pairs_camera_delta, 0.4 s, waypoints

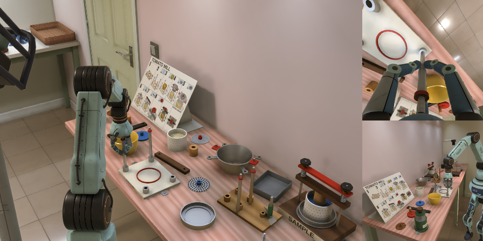R -242 128 1663, 3 87 50, -75 -31 58, 7, tips 0 -12 146, 10 5 146, -10 5 146. Base. Camera 1043, 0 -87 -49

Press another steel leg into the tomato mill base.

position x=+0 y=+6 z=+3 grip=-7 thumb thumb_x=+0 thumb_y=+1 thumb_z=+0 index index_x=-1 index_y=+0 index_z=+0 middle middle_x=+0 middle_y=+0 middle_z=+1 | base forward=+0 left=+0 turn_left=+0.0
